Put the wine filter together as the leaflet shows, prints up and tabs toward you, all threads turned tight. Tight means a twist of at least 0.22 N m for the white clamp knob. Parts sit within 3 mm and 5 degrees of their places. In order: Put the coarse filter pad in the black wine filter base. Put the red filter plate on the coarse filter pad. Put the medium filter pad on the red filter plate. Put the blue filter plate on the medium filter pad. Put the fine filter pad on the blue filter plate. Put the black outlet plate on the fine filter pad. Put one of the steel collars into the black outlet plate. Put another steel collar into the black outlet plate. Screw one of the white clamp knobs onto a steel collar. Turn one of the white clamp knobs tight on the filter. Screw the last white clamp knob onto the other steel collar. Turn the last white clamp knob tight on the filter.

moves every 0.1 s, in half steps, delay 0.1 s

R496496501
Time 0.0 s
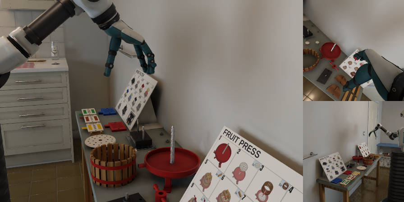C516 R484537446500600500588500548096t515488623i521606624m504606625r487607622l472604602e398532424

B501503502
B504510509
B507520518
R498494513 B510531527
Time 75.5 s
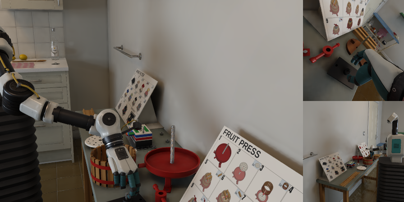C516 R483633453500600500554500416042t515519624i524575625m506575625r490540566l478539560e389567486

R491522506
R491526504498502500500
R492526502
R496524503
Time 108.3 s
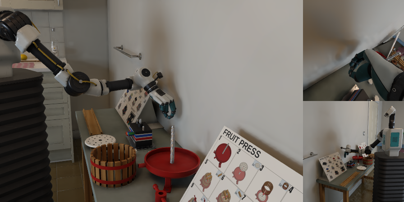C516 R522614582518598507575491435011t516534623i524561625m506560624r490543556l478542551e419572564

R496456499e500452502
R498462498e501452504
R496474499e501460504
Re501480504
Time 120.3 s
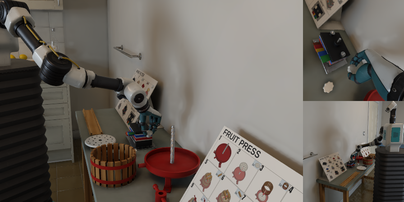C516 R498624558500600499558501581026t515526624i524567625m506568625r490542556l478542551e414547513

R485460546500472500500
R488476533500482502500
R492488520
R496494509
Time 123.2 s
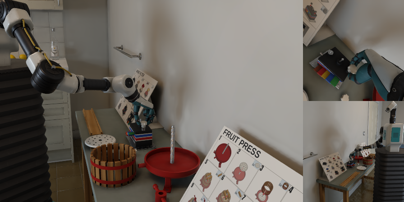C516 R492619570499600501593500537026t514526624i524566625m506567625r490543556l478542551e403559517

R500500500498604498500
R500500498498612498500
R500500498498616500500
R498500498498616500500
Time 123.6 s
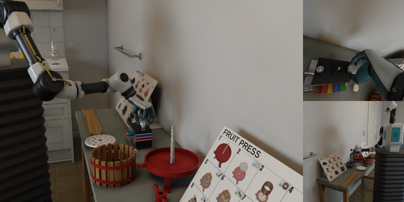C516 R493619570500600501594500467026t514526624i524566625m506567625r490543556l478542551e401570537

R498498498498616500500
R498498498498614500500
R496496499498614502500t502516496m500493498
R496496499498610502500
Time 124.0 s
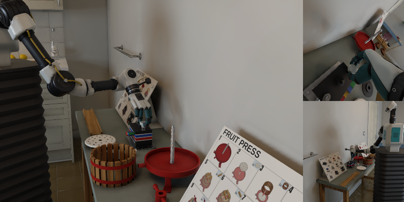C516 R493619570501600501550501414026t514525624i524566625m506567624r490543556l478542551e407570555

R496494499498594500500
R496494499498576500500
R496494499500562500500
R496492499500552500500
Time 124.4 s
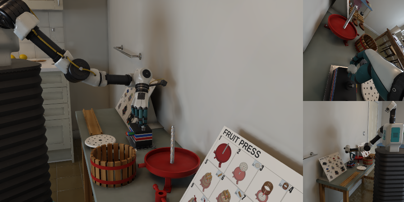C516 R493619570500600500486500401026t514525624i524566625m506568625r490543556l478542551e419558572

R494492499500530500500
hold
hold
R496494499500486500500t502514497i499494498m500494498
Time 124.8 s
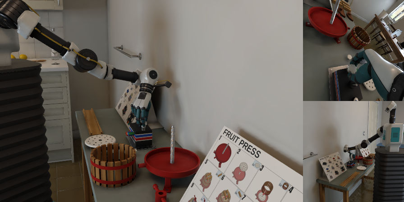C516 R493619570500600500463500407026t514526624i524566625m506568625r490543556l478542551e425550578

R496494501500470500500t501506499i500497499m500497499
R496494501500448500500t500499500i500501500m500501500
R496494499500430498500t499497500i500502500m500503500
R496496499500412498500t499495500i500504500m500505500
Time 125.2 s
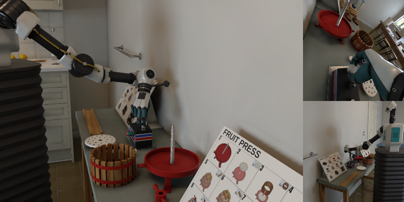C516 R493619570500600500481500402028t515525624i524567625m506568625r490543556l478542551e420557574

R496498499500400500500t499496500i500504500
R496498501500396500500i500505500r500499501l500500501
R498498500500394500500t500499500r500498504
R498498500502394500500m500501500r500499503l501498505
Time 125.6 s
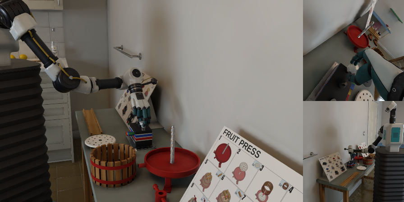C516 R492619570500600500546500411037t514520624i524572625m506573625r490543556l478542551e408569557

R498498500502394500500r500499506l500499504
R498496500502394500500
R498496500502394500500r500500502l500500502
R498496500502394500500t501500500r500500502
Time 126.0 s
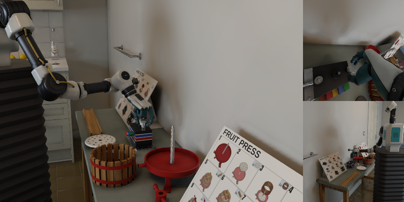C516 R492619570500600499597500474039t514520624i524574625m506574625r490541562l478540556e400567528

R498498500502398500500r500500502l500500502
R500496500502406500500
R502496502502416500500r500500502
R502496502502424500500
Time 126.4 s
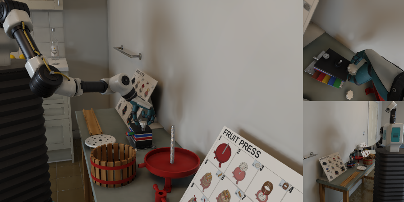C516 R492619570500600499591500541039t515520624i524574625m506574625r490541564l478540558e405556514

R502496500500430502500r500499501l501499501
R502496498500434502500r500499501
R502496500500434502500
R502496500502434502500
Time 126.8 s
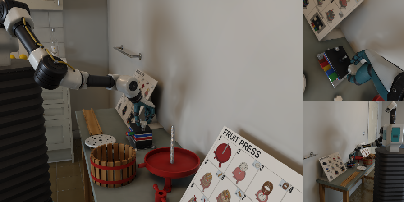C516 R492619570500600499561501580039t515520624i524574625m506574625r490540566l479539559e412549513

R500494502502432500500
R500494500500430500500
R500494500500422500500
R500496502500418500500
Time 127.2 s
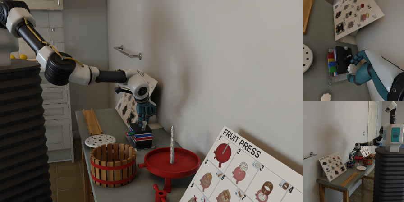C516 R492619570500600499517501599039t515520624i524574625m506574625r490540566l479539559e419549523

R497496505500432500500
R495496505500464502500
hold
R495496497498498500500
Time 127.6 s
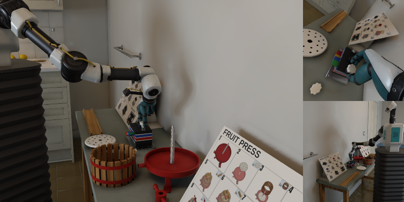C516 R493619570500600501480499598039t515520624i524574625m506574625r490540566l479539559e425549535

hold
hold
R496496501
hold
R496496501500502500500t500511500i500488500m500488500
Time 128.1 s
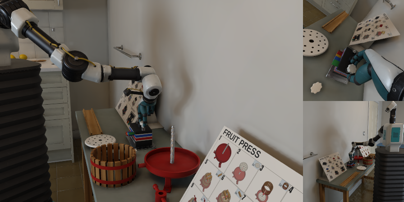C516 R492619570500600500479500598039t515520624i524574625m506574625r490540566l479539559e425549536

R496494501500504500500
R496496501500508500500t500511500i500487500m500488500
R496496501500512500500t500504499i499499499m500500499
R498496498500522498500t501512496i499497498m500498497r500501498l500500499
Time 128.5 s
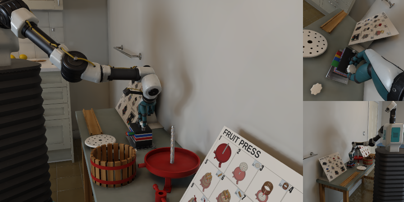C516 R492619570500600500484500599027t515524625i525566626m507566627r490540566l479539559e424549533

R498498498500534498500t502519494i498495497m499494496r500500497l500500497
R498496498500550500500t503519494i498492497m499492496l501500497
R498496500500564500500t503518495i498490497m499490497r500500497
R498496500500574500500r500500497l501501498
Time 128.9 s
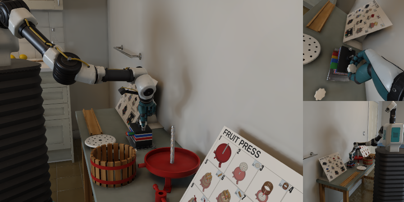C516 R492619570500600500510500600026t515527624i524568625m506568625r490540563l479539556e420549525

R496496501500576498500l500500498
R496496501500572498500i499489498r500500497l500500498
R496496501500568500500l500500498
R498496502502568500500
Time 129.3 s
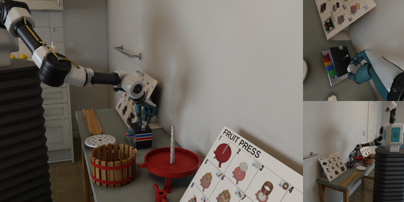C516 R492619570500600500557500582026t515526624i524567625m506567625r491540560l479540554e413548513

R498496502500568500500r500501497l500501498
R498496500500570498500
R498496500498574500500
R498496500498586500500
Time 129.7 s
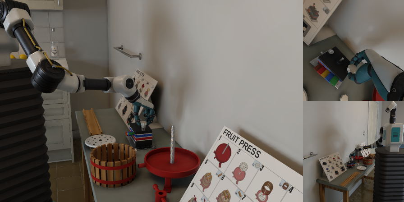C516 R492619570500600501591500541026t515526624i524567626m506567625r491541557l479541552e404556514

R498496500498598500500i498490497r499501499l500501499
R498496500498608498500
R498496500498612500500
R498496500498614500500r500502499
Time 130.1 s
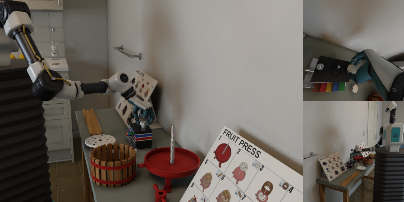C516 R492619570501600501598500482026t515526624i524567626m506567625r490542556l478542551e401566525

R498496500498614502500
R498496500498612502500
R498496500496612503500
R496496501496612503500
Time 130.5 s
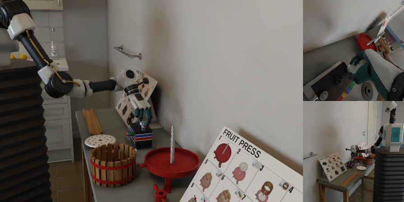C516 R493619570501600501550501413026t515525624i524566625m506566625r490543556l478542551e407570555

R496496503498610502500
R496494503498592502500
R496494501498572502500
R496496501498560502500
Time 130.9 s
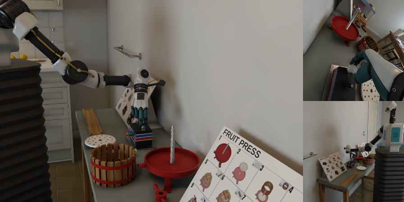C516 R493619570501600500487500401026t514525624i524566625m506566625r490543556l478542551e419559572

R496494501500552502500
R494494501500534502500
hold
hold
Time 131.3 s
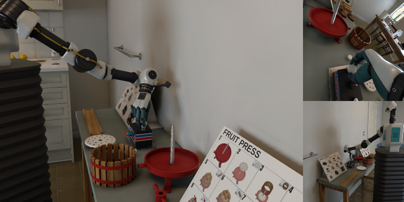C516 R493619570501600500464500407026t513525624i524566625m506567625r490543556l478542551e425550578

Rt505518495i499492498m500492497
R496494503500488502500t502509498i499496499m500496499
R496494503500470502500t500499500i500501500m500501500
R496496501500448500500t500497500i500502500m500502500
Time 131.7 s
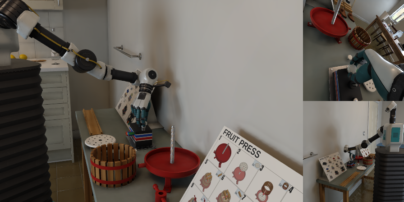C516 R493619570500600500468500405027t514525624i524567625m506567625r490543556l478542551e424550578

R494496501500428500500t500495500i500504500m500504500
R494496501500412502500t500495500i500506500m500506500r500498502l500499502
R494496501500400502500t501496500r500499504l500499503
R496496499500396500500t501499500m501503500r500498507l501497504
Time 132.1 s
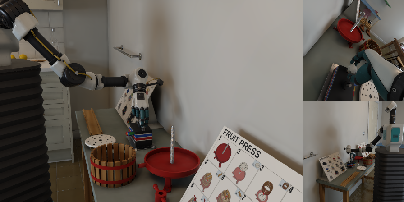C516 R493619570500600500520500402037t514520624i524572625m505573626r490542557l478541552e414564566

R496496499500394500500l501499505
R498496500500394500500r500499503
R498496500500394500500r500500502l500500503
R498498500502396500500r500500502
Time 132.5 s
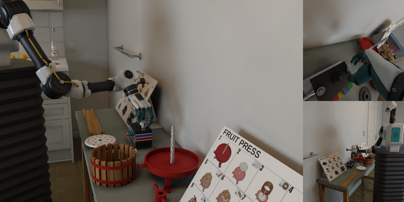C516 R492619570500600499586500449039t514520624i524574625m506574626r490541563l479540557e402571540

R498496500502396500500l500500502
R498496500502394500500r500500502
R498496502502396500500
R500498500502406502500
